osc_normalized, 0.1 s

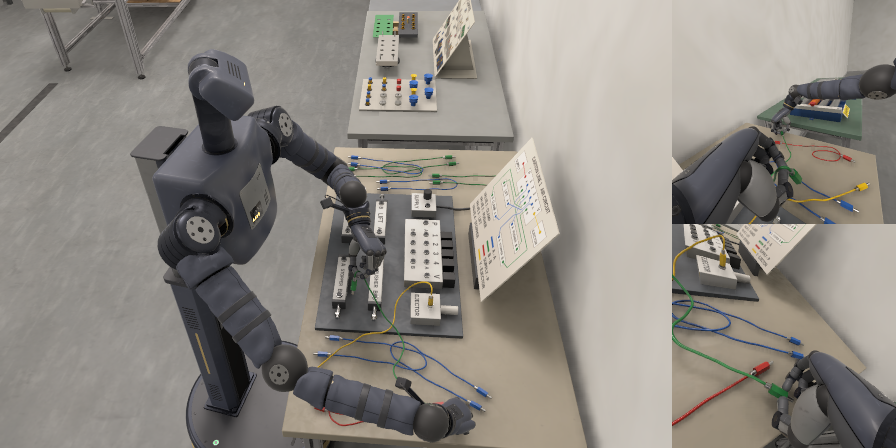R 642 -247 14, -14 10 -99, 61 79 0, 1, tips 18 34 106, 19 57 107, 7 44 68, -10 40 61, -21 40 55. L 375 -13 195, -11 -56 -82, -83 51 -24, 0, tips 17 -41 106, 19 -51 107, 7 -44 66, -10 -42 59, -22 -41 53. Base. Camera 649 -961 1250, -24 71 -66, 96 29 -4

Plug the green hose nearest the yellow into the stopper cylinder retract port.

[0.000, 0.000, 0.043, 0.000, 0.000, 0.000, 1.00, 0.000, 0.000, 0.000, 0.000, 0.000, 0.000, 0.000, 0.000, 0.000, 0.000, 0.000, 0.000, 0.000, 0.000, 0.000, 0.000, 0.000, 0.000, 0.000, 0.000, 0.000, 0.99, 0.000, 0.000, 0.000, 0.000, 0.000, 0.000, 0.000, 0.000, 0.000, 0.000, 0.000, 0.000, 0.000, 0.000, 0.000, 0.000, 0.000, 0.000]
